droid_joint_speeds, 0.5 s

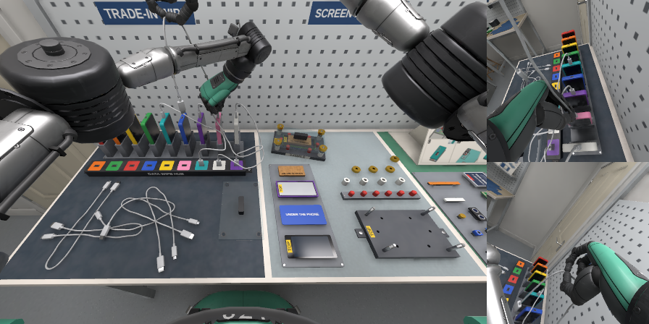R joints 103 7 -66 55 116 -60 -34, 557 153 416, 7 44 -89, 15 88 45, 0, tips 19 39 106, 21 51 108, 6 45 63, -10 43 56, -22 42 51. L joints 101 1 -100 49 72 -109 156, 614 84 187, 33 2 -94, 29 -95 8, 0, tips 15 -39 125, 18 -49 125, 6 -45 63, -10 -43 56, -22 -42 51. Torso joints 285. Base. Head 0 43. Camera 115 0 489, 67 0 -74, 0 -100 0

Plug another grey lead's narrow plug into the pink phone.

[0.00, 0.00, 0.00, -0.01, 0.00, 0.00, 0.00, 1.00, 0.000, 0.000, 0.000, 0.000, 0.000, 0.000, 0.000, 0.000, 0.000, 0.000, 0.000, 0.000, 0.000, 0.000, 0.000, -0.02, -0.01, 0.00, -0.02, -0.01, 0.02, 0.00, 1.00, 0.000, 0.000, 0.000, 0.000, 0.000, 0.000, 0.000, 0.000, 0.000, 0.000, 0.000, 0.000, 0.000, 0.000, 0.000, -0.001, 0.000, 0.000, 0.000, 0.00, 0.00]
